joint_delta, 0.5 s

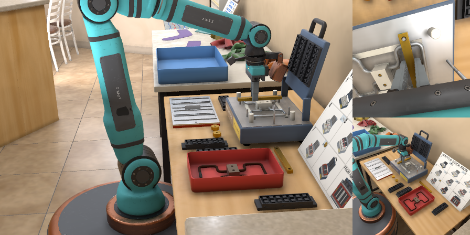R joints -35 -14 124 0 70 11, 415 252 98, 0 0 -100, -41 91 0, 15. Camera 764 -1367 639, -35 87 -35, 93 36 -3

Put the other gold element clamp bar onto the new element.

R501498495500507499513
